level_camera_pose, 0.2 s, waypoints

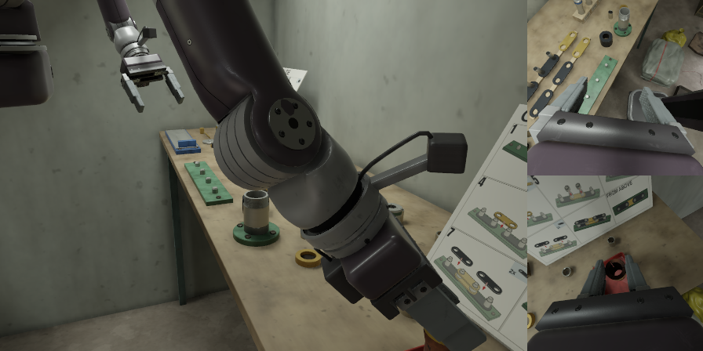R 161 223 276, 71 70 -1, -2 1 -100, 36. L -249 128 937, 49 73 -47, -77 10 -63, 94. Base. Camera 347, 0 32 95, 100 0 0
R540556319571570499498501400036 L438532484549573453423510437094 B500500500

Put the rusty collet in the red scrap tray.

R541556317571570499498500400000 L438532484549573453423511437094
